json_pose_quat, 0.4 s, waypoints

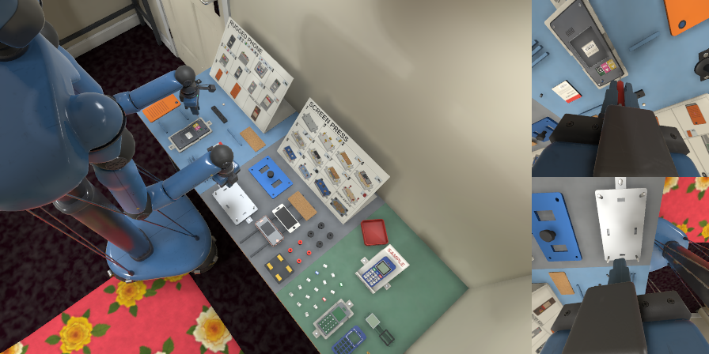R 366 -271 135, 0 0 -100, -99 -15 0, 0. L 461 106 97, 0 0 -100, 64 77 0, 14. Base. Camera 151 -775 1407, 25 31 -92, 79 -62 0
{"right": {"position": [0.366, -0.271, 0.135], "rotation": [0.003, 0.760, -0.650, 0.000], "gripper": 0.000}, "left": {"position": [0.461, 0.106, 0.097], "rotation": [0.000, -0.338, -0.941, -0.001], "gripper": 0.014}, "base": [0.000, 0.000, 0.000]}

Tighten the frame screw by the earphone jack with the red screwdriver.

{"right": {"position": [0.367, -0.271, 0.135]}, "left": {"position": [0.463, 0.106, 0.095], "rotation": [0.001, -0.617, -0.787, -0.002], "gripper": 0.000}}
